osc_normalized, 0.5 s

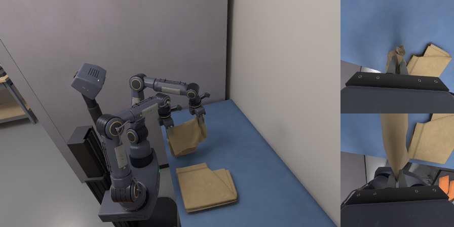R 275 121 290, 0 0 -100, 42 -91 0, 7. L 467 211 283, 13 6 -99, 42 -91 0, 8. Base. Camera 407 -741 1049, -10 81 -58, 99 1 -14

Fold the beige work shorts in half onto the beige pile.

[0.000, 0.000, 0.000, 0.000, 0.000, 0.000, 0.89, 0.000, 0.000, 0.000, 0.000, 0.000, 0.000, 0.91, 0.000, 0.000, 0.000]
